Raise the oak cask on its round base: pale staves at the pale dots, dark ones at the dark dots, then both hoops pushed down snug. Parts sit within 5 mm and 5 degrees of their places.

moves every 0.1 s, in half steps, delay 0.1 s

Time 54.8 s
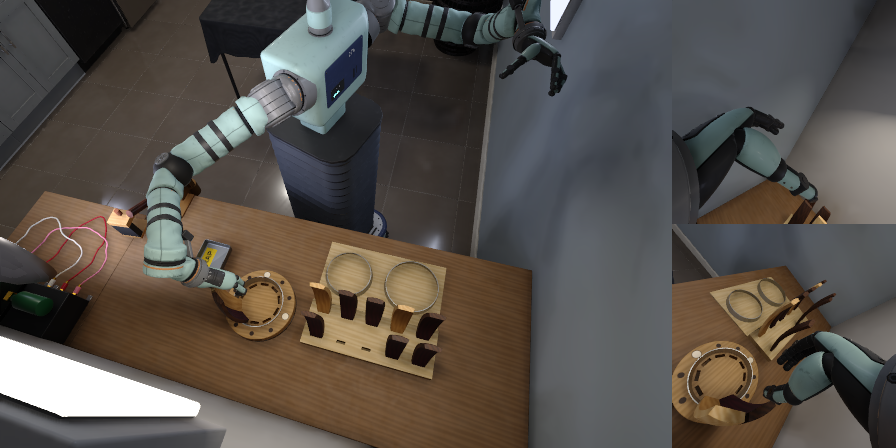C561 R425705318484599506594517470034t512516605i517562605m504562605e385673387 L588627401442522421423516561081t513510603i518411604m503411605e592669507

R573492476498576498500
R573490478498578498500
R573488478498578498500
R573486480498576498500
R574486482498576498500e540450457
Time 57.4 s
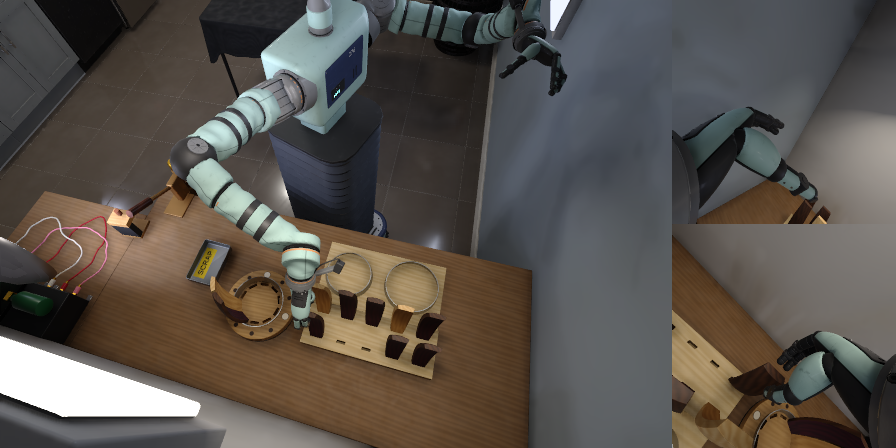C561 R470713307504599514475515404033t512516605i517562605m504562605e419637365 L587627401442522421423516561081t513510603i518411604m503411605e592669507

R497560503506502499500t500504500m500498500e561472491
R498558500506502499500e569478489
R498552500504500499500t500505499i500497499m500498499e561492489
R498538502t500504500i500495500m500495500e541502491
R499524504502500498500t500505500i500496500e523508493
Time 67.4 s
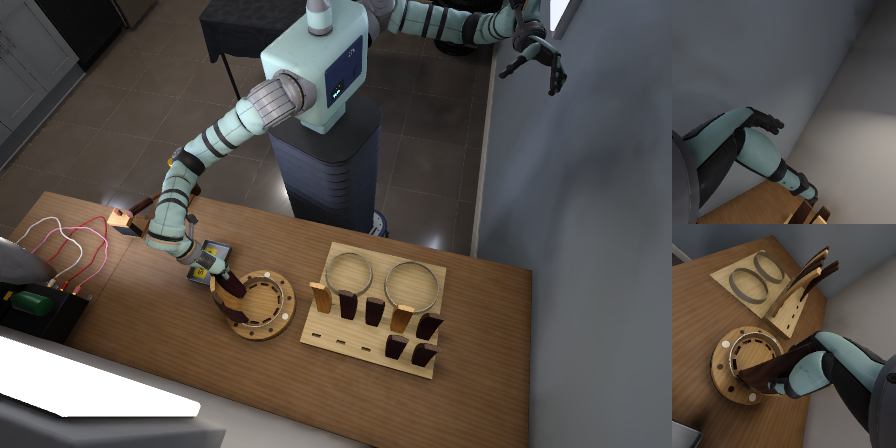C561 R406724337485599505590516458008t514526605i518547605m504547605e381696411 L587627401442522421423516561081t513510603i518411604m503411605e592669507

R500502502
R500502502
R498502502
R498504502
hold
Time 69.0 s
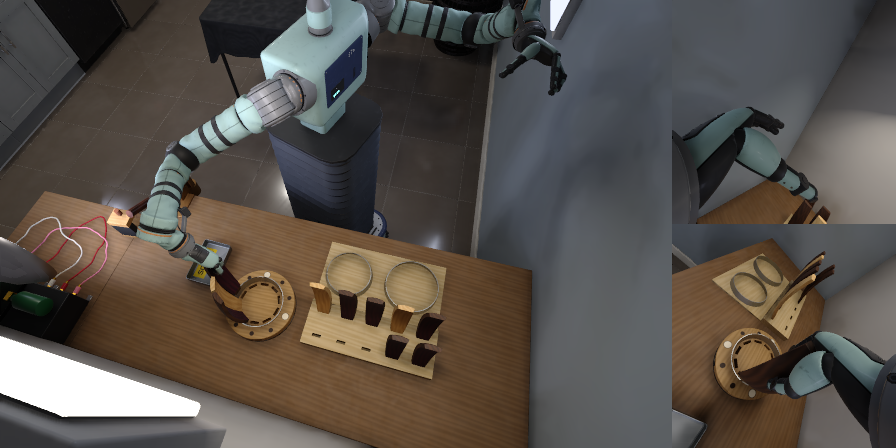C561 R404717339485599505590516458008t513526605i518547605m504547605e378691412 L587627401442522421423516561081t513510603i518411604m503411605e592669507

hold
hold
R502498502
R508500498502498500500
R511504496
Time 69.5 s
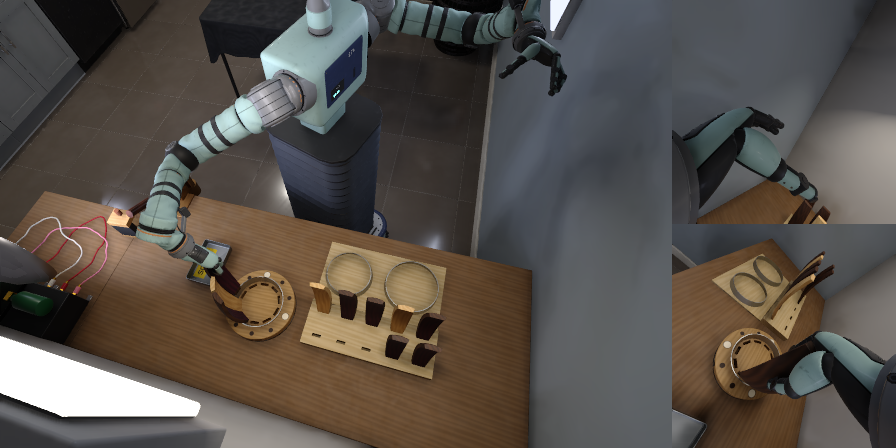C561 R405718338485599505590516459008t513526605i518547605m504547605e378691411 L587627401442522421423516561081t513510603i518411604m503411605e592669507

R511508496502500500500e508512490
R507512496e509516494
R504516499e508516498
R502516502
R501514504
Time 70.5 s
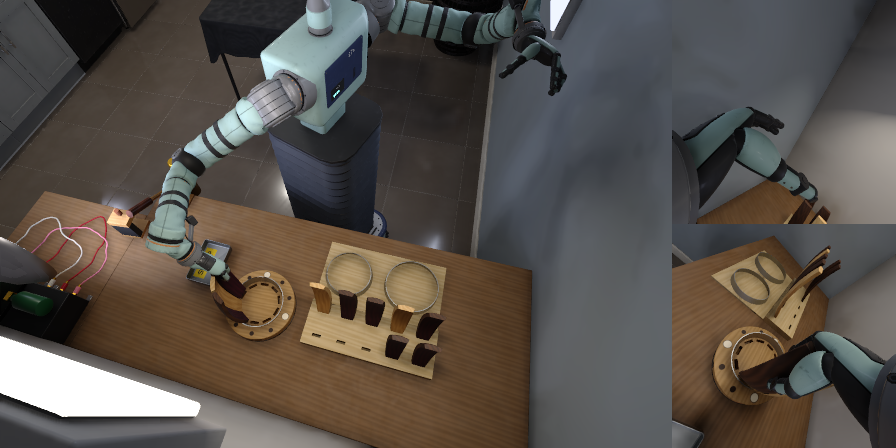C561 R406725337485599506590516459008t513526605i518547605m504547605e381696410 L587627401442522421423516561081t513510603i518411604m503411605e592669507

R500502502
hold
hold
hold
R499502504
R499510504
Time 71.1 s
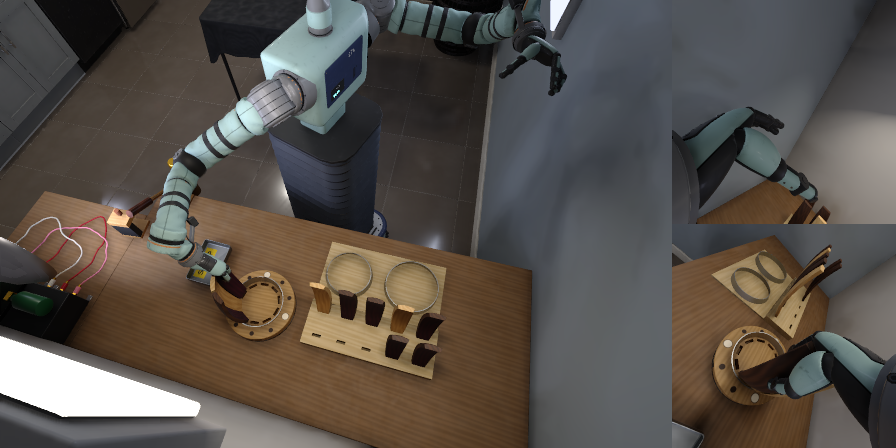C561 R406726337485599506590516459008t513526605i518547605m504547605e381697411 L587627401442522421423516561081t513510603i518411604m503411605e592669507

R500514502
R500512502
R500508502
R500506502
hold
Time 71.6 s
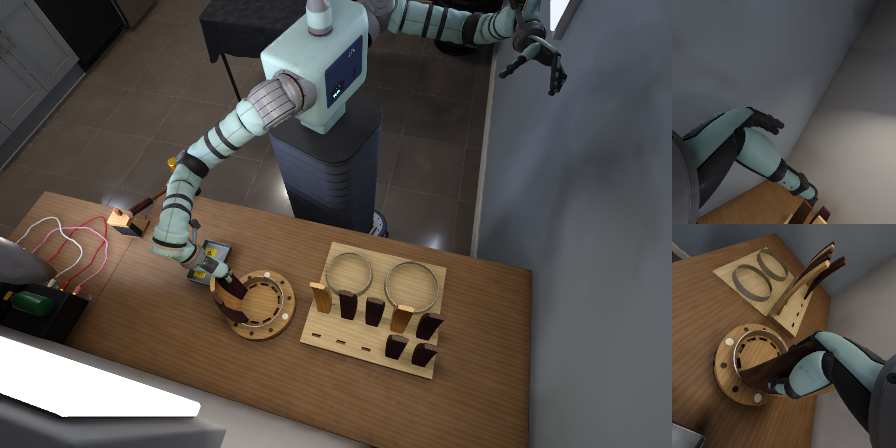C561 R406730337485599506590516459008t513526605i518547605m504547605e382699411 L587627401442522421423516561081t513510603i518411604m503411605e592669507

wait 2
Rt501514495
Rt501511497i499495498m500496498
R500500502t500504499i500498499m500499499
R500498502t499500500i500501500m500501500
R498498502t500499500i500502500m500502500
Rt500498500i500502500m500502500
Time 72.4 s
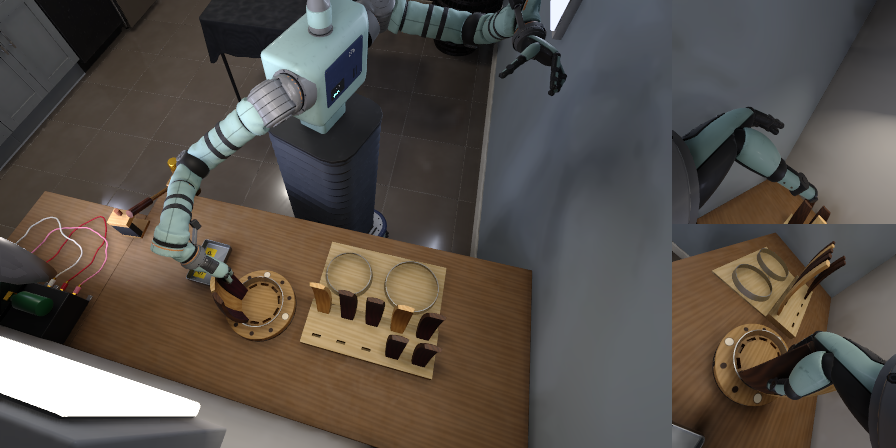C561 R406730337485599506590516459010t513525605i518548605m504548605e382699411 L587627401442522421423516561081t513510603i518411604m503411605e592669507

Rt500498500i500503500m500503500
R501496504t500495499i500506500m500507500
Rt500492499i500511500m500511500
Rt500494500
Rt500498500
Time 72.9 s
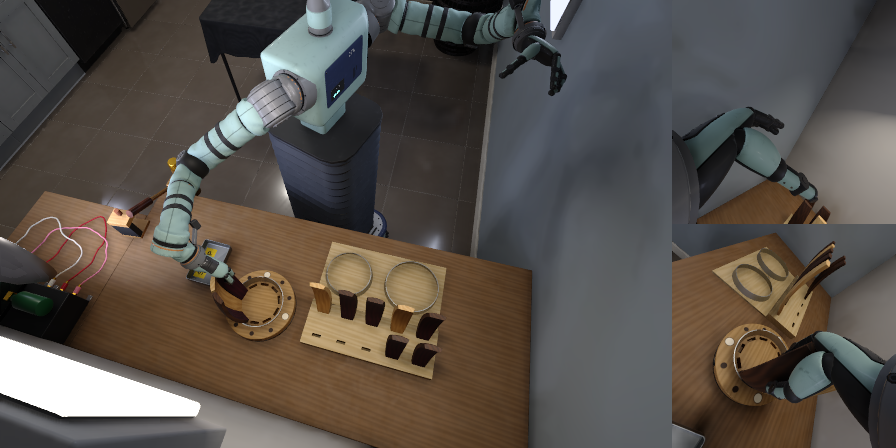C561 R406730337485599506590516459025t513519604i518556605m504556605e382699411 L587627401442522421423516561081t513510603i518411604m503411605e592669507

R500492502t500499500i500503500m500503500
R502476502t500499500i500503501m500503501
R502454502e490476492
R504432501e485462487
R508422500m500501500e483452485
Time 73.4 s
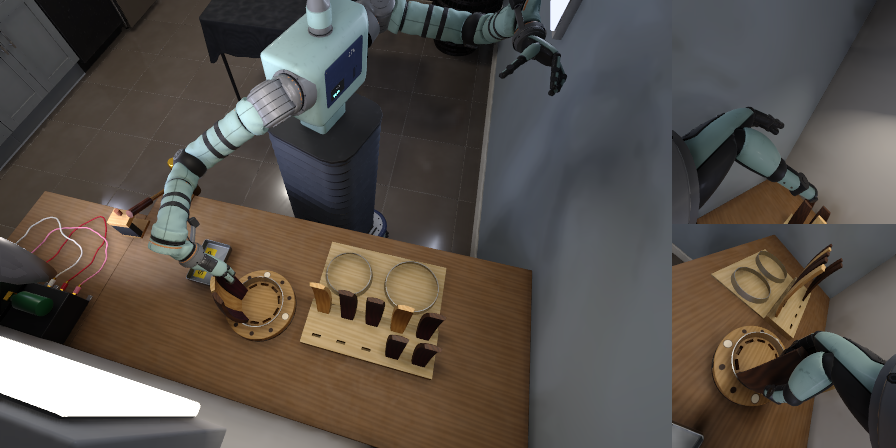C561 R407723337485599506590516459033t513516604i518562606m504562606e380694409 L587627401442522421423516561081t513510603i518411604m503411605e592669507

R516432499
R532448497500498500500
R562462493496488499500
R588474489491476498500
R599488487487462497500
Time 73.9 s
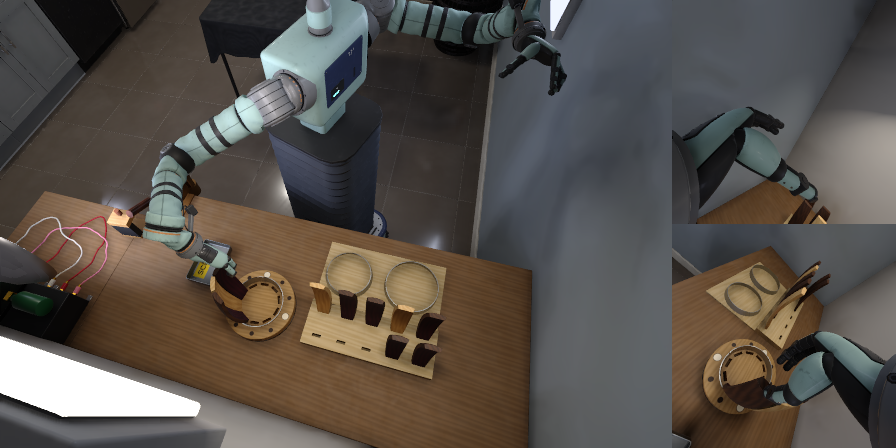C561 R418709335485599503592515465034t513516605i518563606m504563605e380686402 L587627401442522421423516561081t513510603i518411604m503411605e592669507

R602498488483450496500e538528447
R601500493480444494500
R600498497482444492500
R599496495483444489500
R598494489483442487500
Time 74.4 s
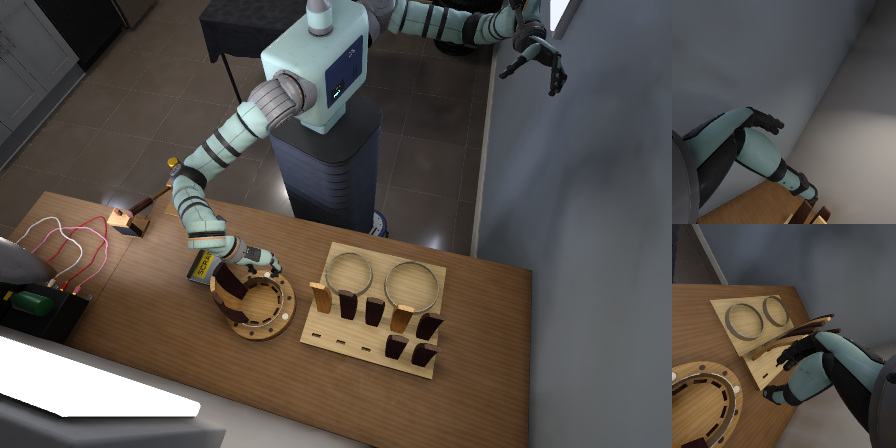C561 R446709331494598482599508511034t513516605i518563606m504563605e391691387 L588627401442522421423516561081t513510603i518411604m503411605e592669507

R597492485484442485500e563520441
R596492481486444483500e571518440
R596492479488444482500e575510441
R595492478490444482500e582504442
R595492476491444479500e590498442
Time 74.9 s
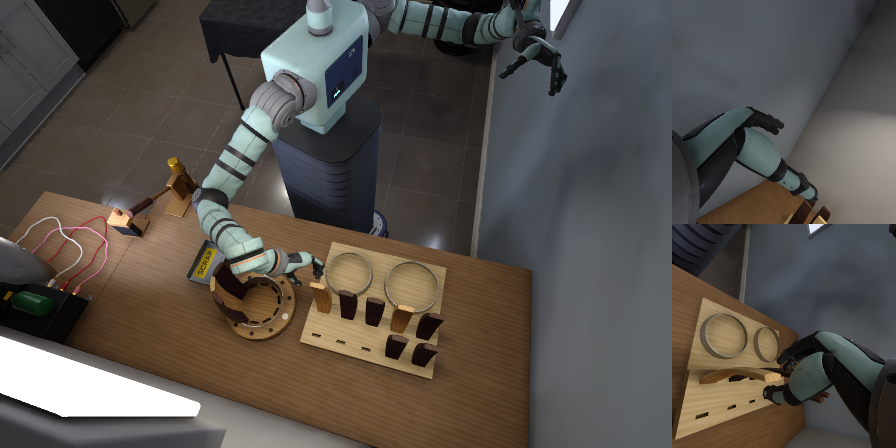C561 R475707325521594473579500561034t513516605i518563606m504563605e410694371 L588627401442522421423516561081t513510603i518411604m503411605e592669507

R595492476493444479500e598494444
R595494476494444481500e610488448
R595496474496446480500
R593498474499456484500
R583502478499470488500
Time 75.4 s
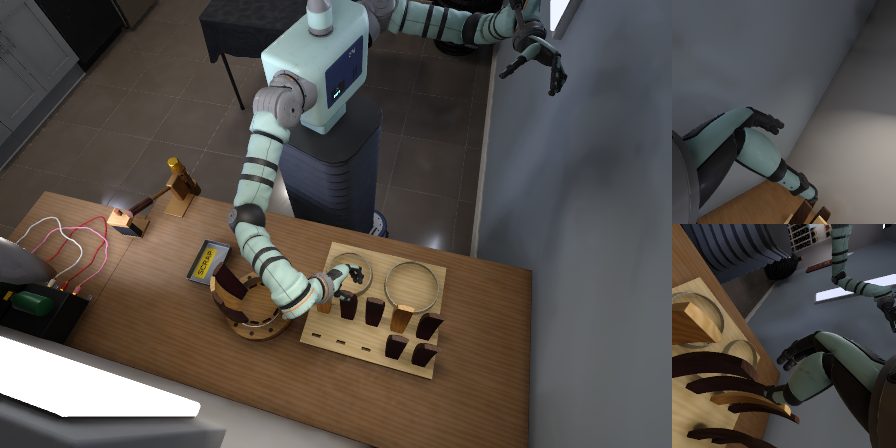C561 R502707317549587489536492593034t513516605i518563606m504563605e441689357 L588627401442522421423516561081t513510603i518411604m503411605e592669507

R555510488498484492500
R528516498
R509508502500500500500
R500500502
hold
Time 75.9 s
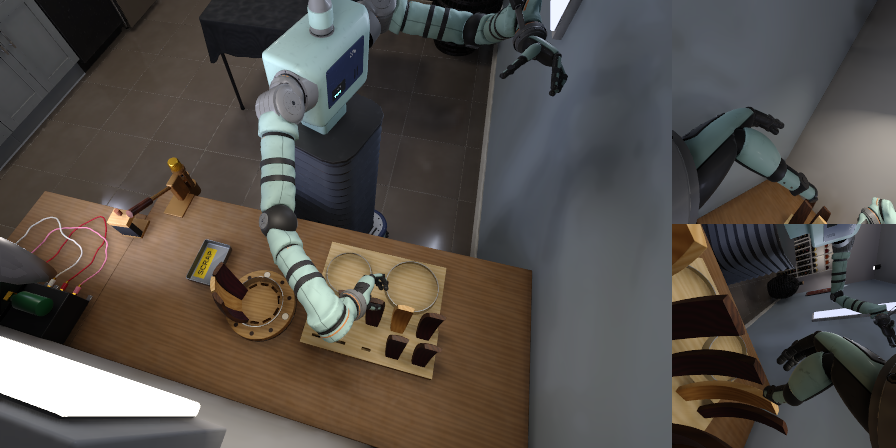C561 R513709315553584494525490596034t513516605i518563606m504563605e452687355 L587627401442522421423516561081t513510603i518411604m503411605e592669507

hold
R499512504
R499532506t500503500i500497500m500498500
R499550506t500505499i499496499
R499564506t500502500i500496500m500498500
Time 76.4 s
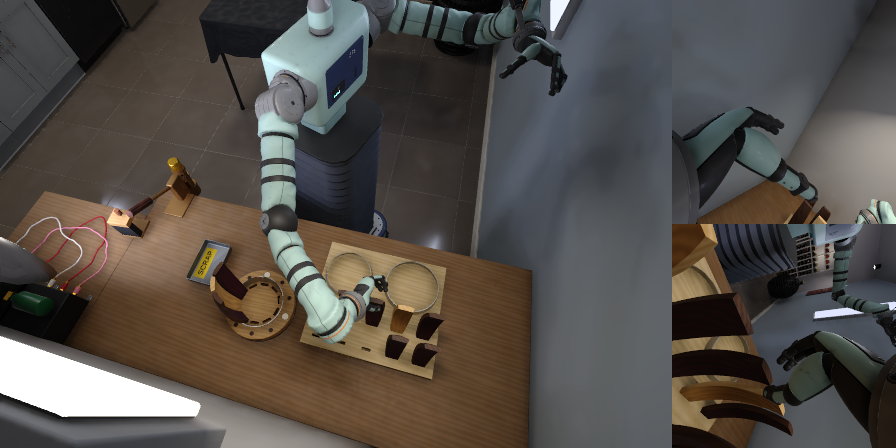C561 R513715315553584494526490596032t513517605i518561606m504562605e453690357 L588627401442522421423516561081t513510603i518411604m503411605e592669507

R499564506502500500500t500502500
R499556506t500505499i500496499m500498499
R499540506t500504500i500495500m500495500
R499524504t500504500i500494500m500495500
R499508504m500496500
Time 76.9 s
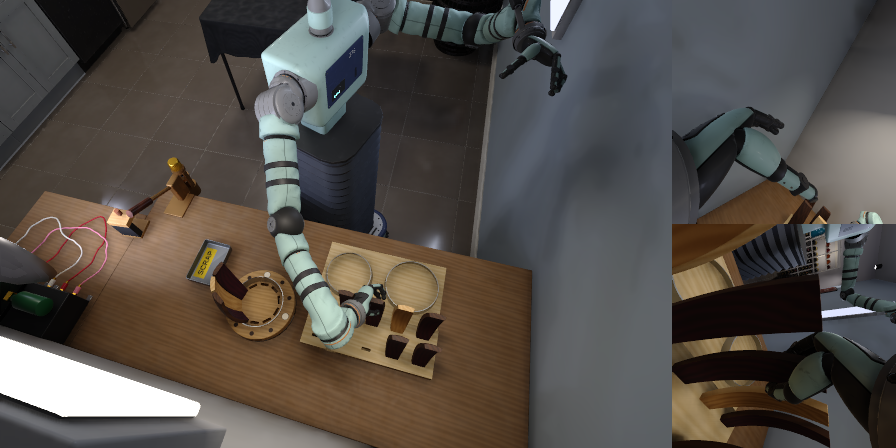C561 R513731315554584495526489596022t513522604i518555605m504558605e455695359 L588627401442522421423516561081t513510603i518411604m503411605e592669507

Rt500503500i500495500m500495500
Rt500503500i500494500m500495500
Rt500503500i500494500m500495500
Rt500503500i500494500m500495500
Rt500499500i500499499m500495500
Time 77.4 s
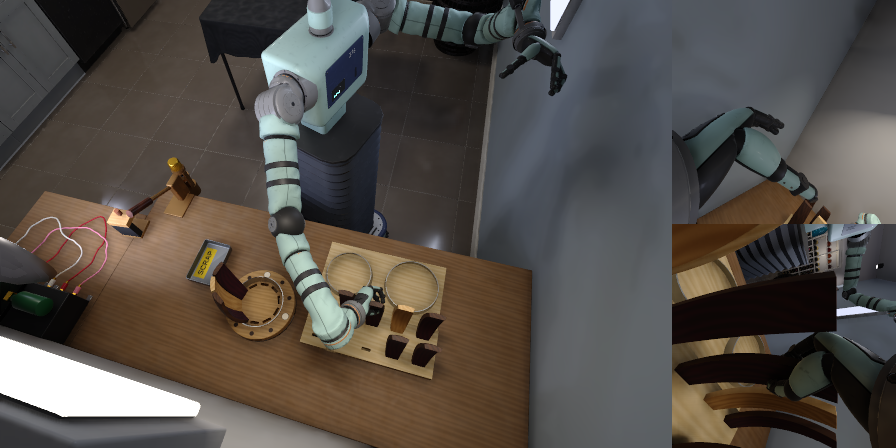C561 R513731316553584495526489596012t513525604i518549606m504551605e455696359 L587627401442522421423516561081t513510603i518411604m503411605e592669507

Rm500495500
Rm500495500
Rm500495500
Rt500504499i500498499m500500499
Rt501510498i499495499m500499499
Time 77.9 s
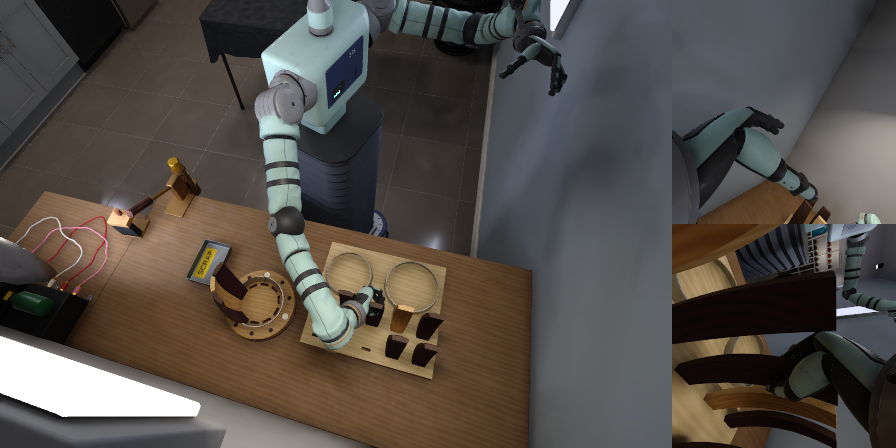C561 R513731315553584495526489596010t513523604i518548605m504545606e455696359 L588627401442522421423516561081t513510603i518411604m503411605e592669507

Rt501515496i499492498m500498498
Ri499492497m500496498
Rt501513496i499490496m500495497
hold
hold
R499488504
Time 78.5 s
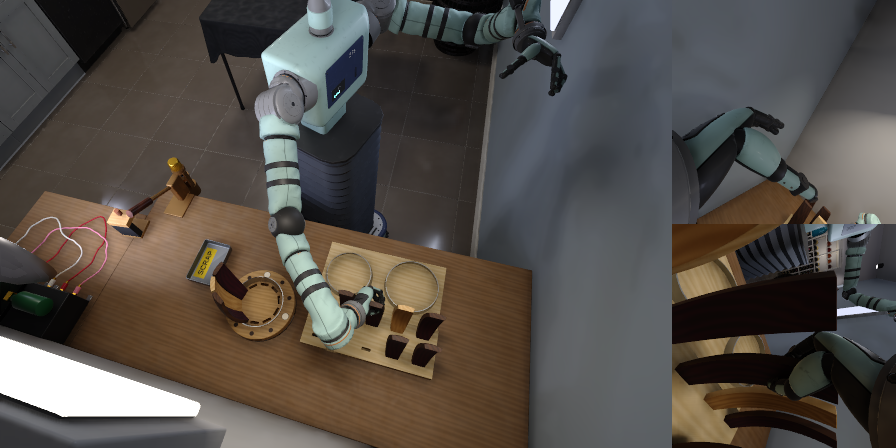C561 R513732315553584495526489596007t513526604i517547605m503545605e455696359 L588627401442522421423516561081t513510603i518411604m503411605e592669507

R499478504
R498462502
R498452502
R499454504
R499462504
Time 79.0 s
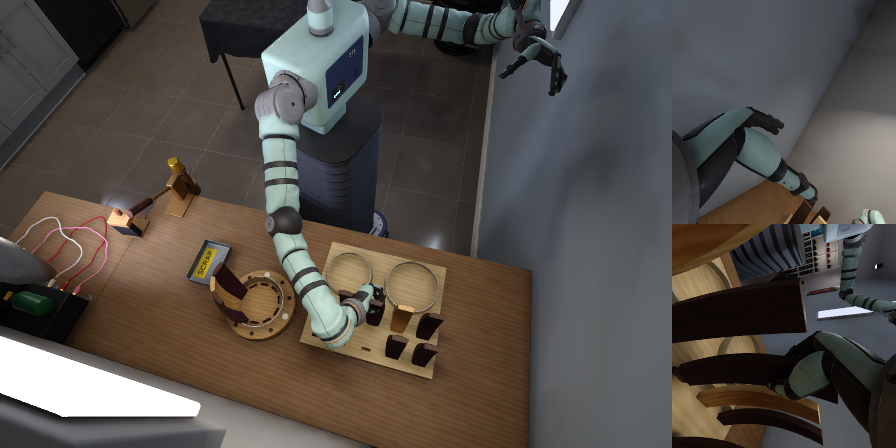C561 R513724315553585495526490596007t513526604i517547605m503545605e453693358 L587627401442522421423516561081t513510603i518411604m503411605e592669507

R499476504
R499490504502500498500
hold
Rt500513496m501496499
R499492504
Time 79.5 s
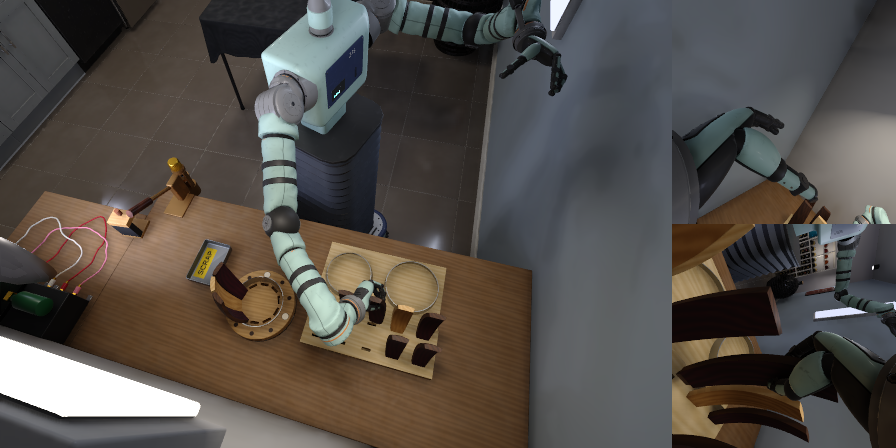C561 R513720315554584496526489596007t513526604i517547605m503545605e453692357 L588627401442522421423516561081t513510603i518411604m503411605e592669507

R499476504500502500500
R496456501498508500500
R485442495498524500500
R471440488500540502500e452506504
R461452482500552502500e445516512
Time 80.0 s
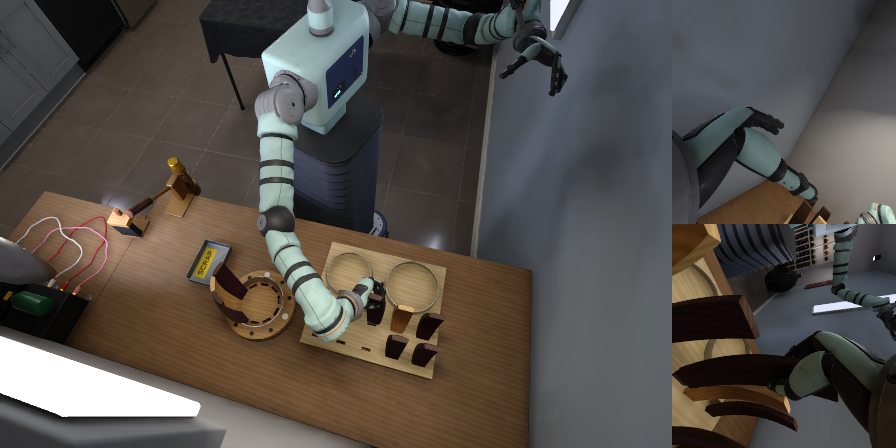C561 R511711314552585488538490592007t513526604i517547605m504546605e445691357 L588627401442522421423516561081t513510603i518411604m503411605e592669507

R459466478500560500500
R454474477500564500500
R453480479500566500500
R452486484500566500500
R448494487500566502500e450528533
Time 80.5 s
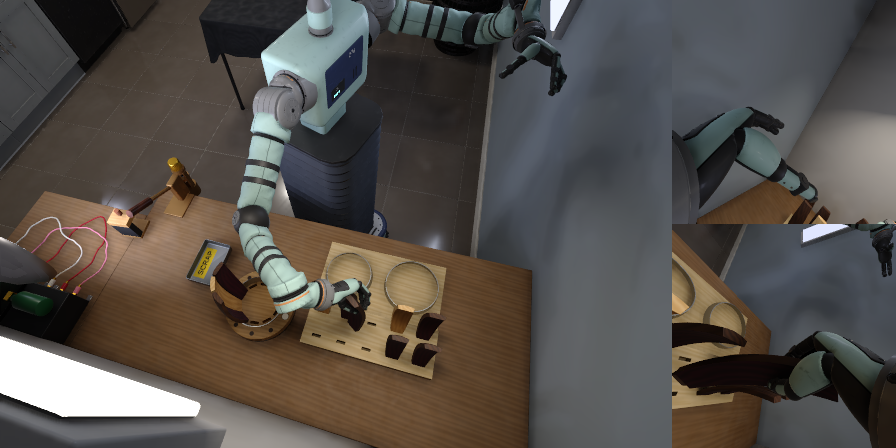C561 R498704306535585461584490554007t513526604i517547605m504546605e427698364 L587627401442522421423516561081t513510603i518411604m503411605e592669507

R447502491500564502500
R446506495500564500500
R442508498502566500500
R441508500502566502500e466520532
R441506500500564502500e475518528
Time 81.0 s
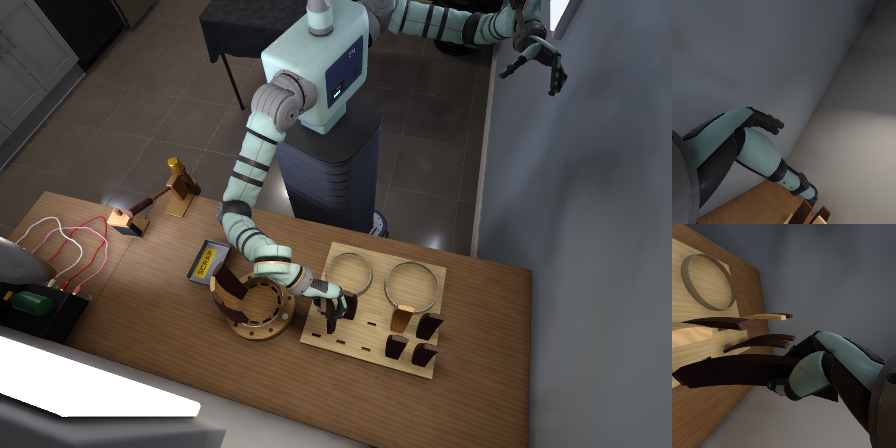C561 R482706303505586449599490494007t513526604i517547605m504546605e414704374 L587627401442522421423516561081t513510603i518411604m503411605e592669507

R439506501500566502500e481514525
R437504501502566502500e486510519
R435504504502566502500e491510514
R434504506502564502500e496510511
R432504506502564500500
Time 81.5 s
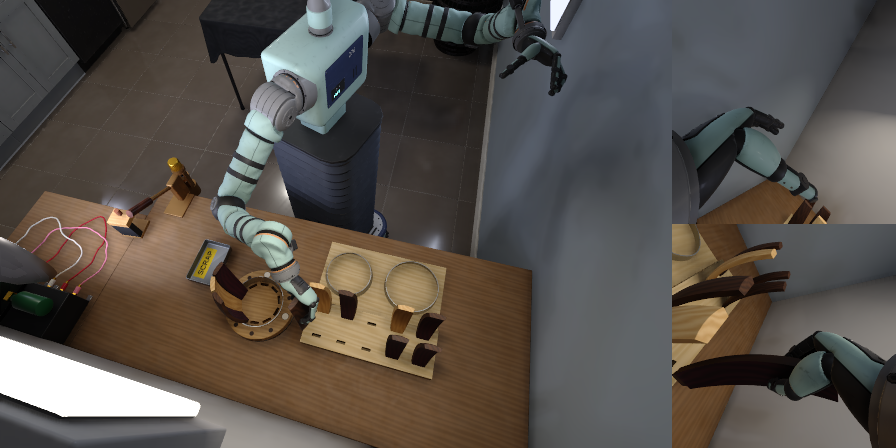C561 R463708303474587457577491436007t513526604i517547605m504546605e410707380 L588627401442522421423516561081t513510603i518411604m503411605e592669507

R430504509502566500500
R431506513502566502500
R432508517502566502500
R430510517502564502500
R424518518502562502500
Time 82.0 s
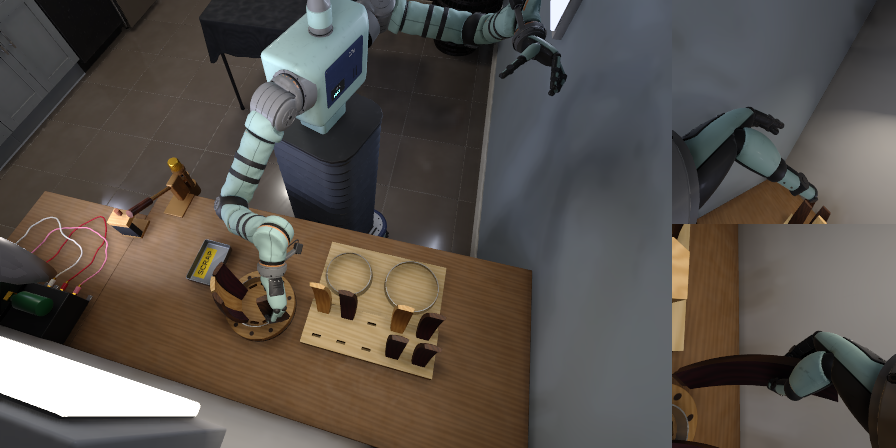C561 R443710306456588481525491403007t513526604i517547605m504546605e413712382 L587627401442522421423516561081t513510603i518411604m503411605e592669507

R420528517502558502500
R423540514502538502500
R433546510502520502500
R448538507
R466524503
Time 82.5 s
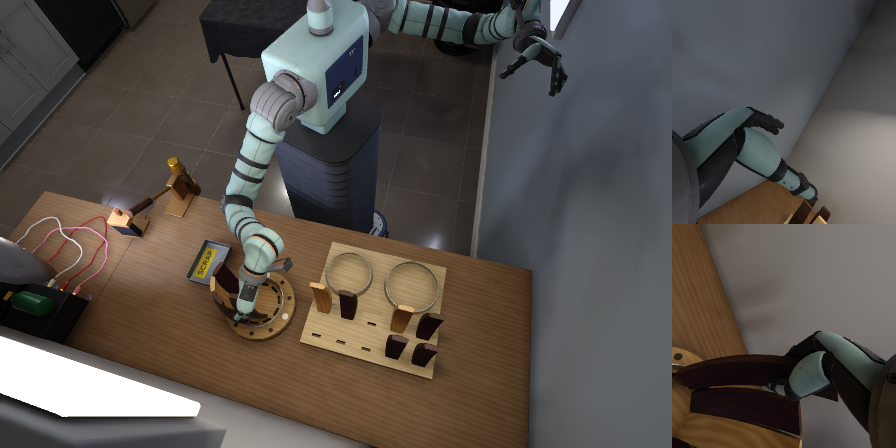C561 R423721310452588499488493401007t513526604i517547605m504546605e410716389 L587627401442522421423516561081t513510603i518411604m503411605e592669507

R484510503
hold
R502496502
hold
hold
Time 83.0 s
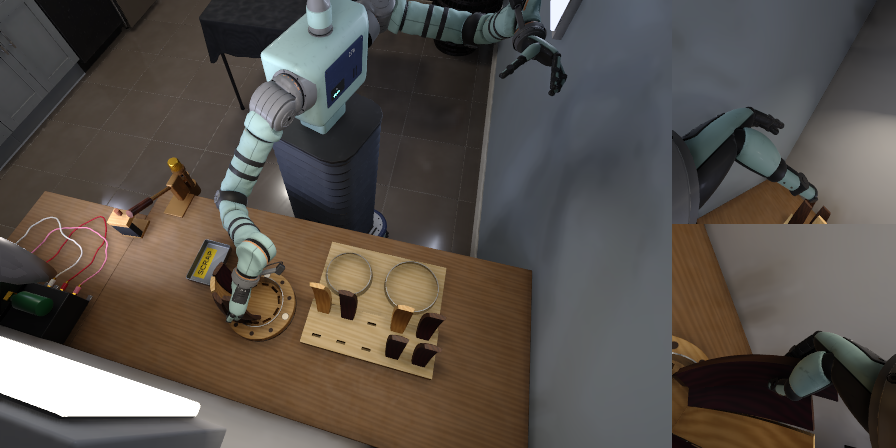C561 R420724310452588500488493401007t513526604i517547605m504546605e408716391 L588627401442522421423515561081t513510603i518411604m503411605e592669507

R496496499498502500500
R492496493
R492498493498502500500
R495500495498502500500
R498500498498502500500
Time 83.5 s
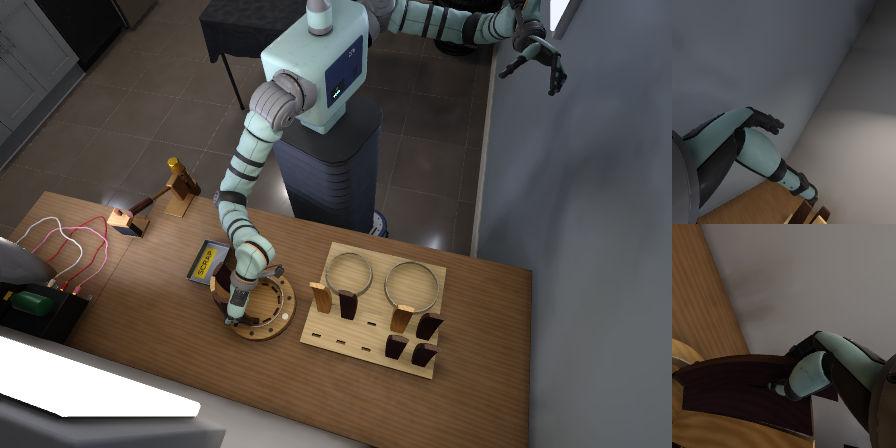C561 R419724308451587499486492401007t513526604i517547605m504546605e408715390 L587627401442522421423516561081t513510603i518411604m503411605e592669507

R498500502
R499500504
R499500504
R500502502
R500502502
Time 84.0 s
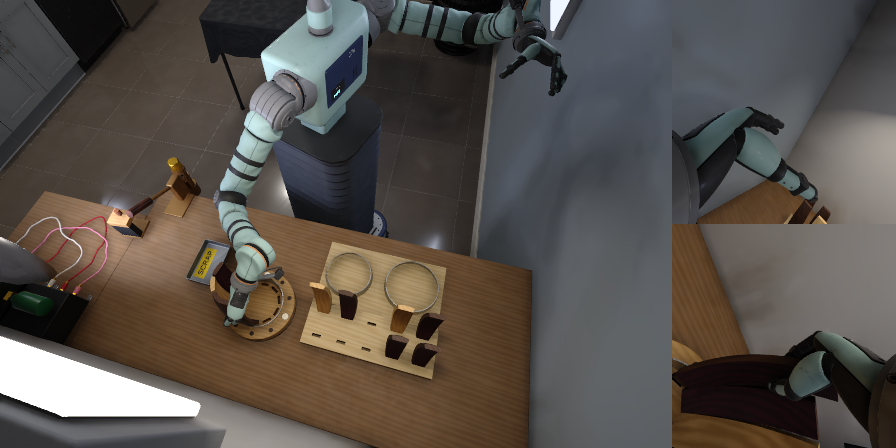C561 R419725308451587499486491401007t512526604i517547605m504546605e408715390 L587627401442522421423516561081t513510603i518411604m503411605e592669507

R501502504
R499502504
hold
hold
hold
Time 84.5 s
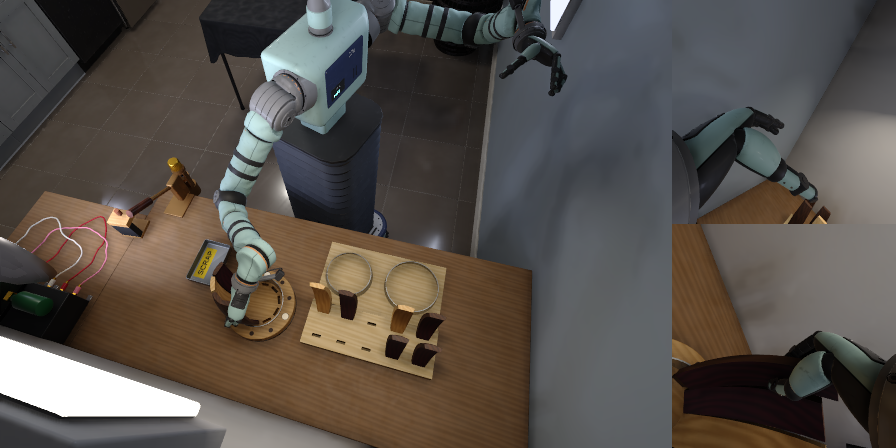C561 R419727308451587499486491401007t512526604i517547605m504546605e408715391 L587627401442522421423516561081t513510603i518411604m503411605e592669507

R500504502
R500510502
R499512504
R499512504e493498504
R499506504
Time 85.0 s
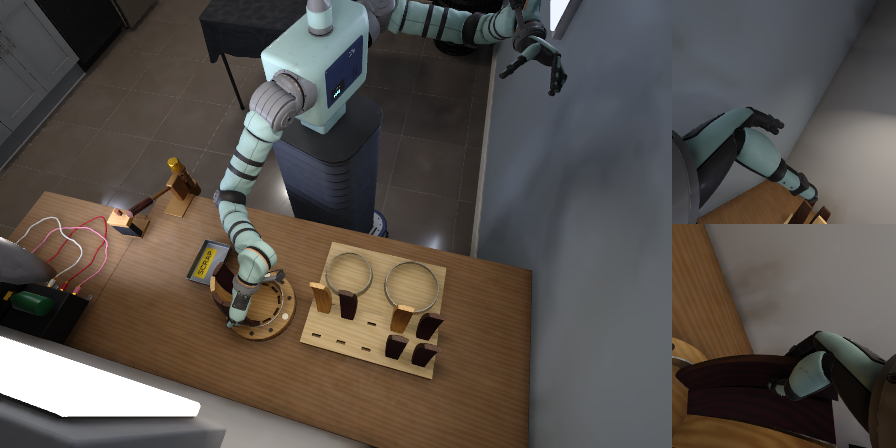C561 R419730308451587499486491401007t512526604i517547605m504546605e407715392 L587627401442522421423516561081t513510603i518411604m503411605e592669507

R500502502t500509497i500493497m500497498
R500498502t500503499i500498499m500499499
Rt500499500i500501500m500501500
Rt500499500i500502500m500502500
Rt500498500i500502500m500502500
Rt500498500i500502500m500503500
Rt500495500i500507500m500507500
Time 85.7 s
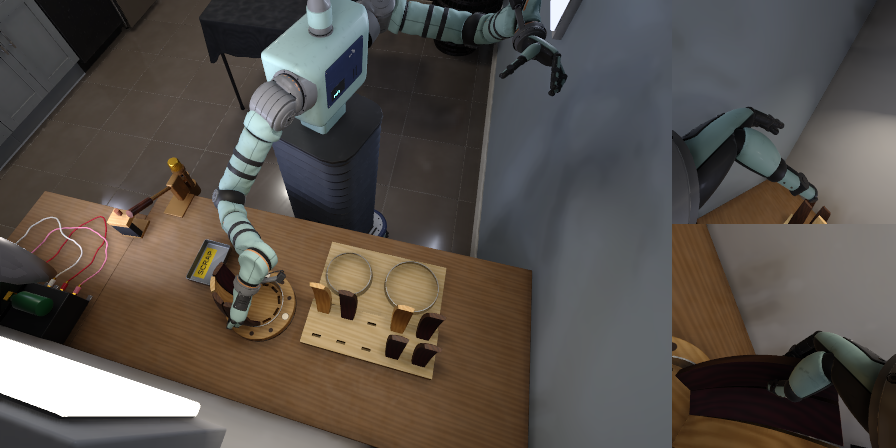C561 R419731308451587499486491401012t512524604i517549605m504548605e407715392 L588627401442522421423516561081t513510603i518411604m503411605e592669507

Rt500492500i500511500m500513500
Rt500494500
Rt501498500i501506500
hold
hold
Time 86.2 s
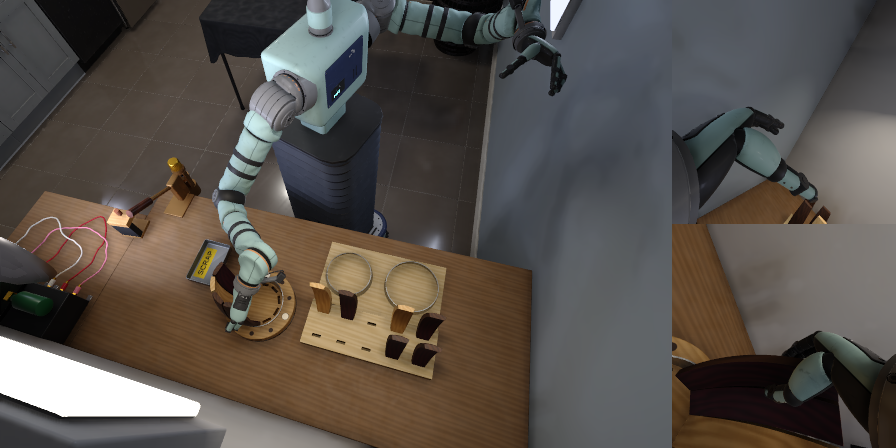C561 R419731308451587499486491401030t513518604i518560605m504561605e407715392 L587627401442522421423516561081t513510603i518411604m503411605e592669507

hold
hold
R499474506t500498500i500502500m500502500
R499448506
R502428508
R504418509e520492471
